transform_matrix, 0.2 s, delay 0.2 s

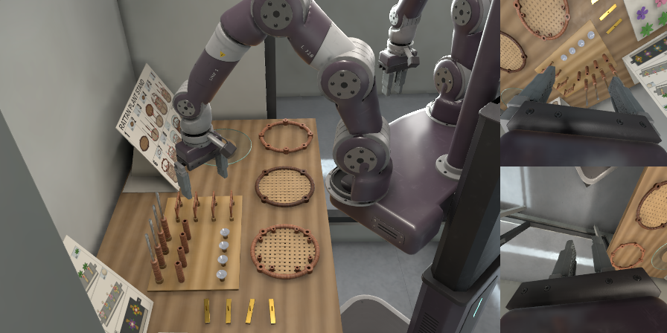R 288 -272 310, 1 0 -100, 34 94 0, 30. L 340 388 318, 0 0 -100, 0 100 0, 94. Base. Camera -350 805 1010, 60 -49 -63, -66 -75 -5
right matrix: -0.940 0.341 0.006 0.288 0.341 0.940 0.001 -0.272 -0.006 0.003 -1.000 0.310; gripper: 0.030
left matrix: -1.000 0.000 -0.001 0.340 0.000 1.000 -0.003 0.388 0.001 -0.003 -1.000 0.318; gripper: 0.094
base: 0.000 0.000 0.000

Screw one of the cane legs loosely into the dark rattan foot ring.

right matrix: -0.940 0.341 0.005 0.289 0.341 0.940 0.002 -0.273 -0.004 0.004 -1.000 0.309
left matrix: -1.000 0.000 -0.001 0.341 0.000 1.000 -0.003 0.387 0.001 -0.003 -1.000 0.317
base: -0.009 0.037 -0.067
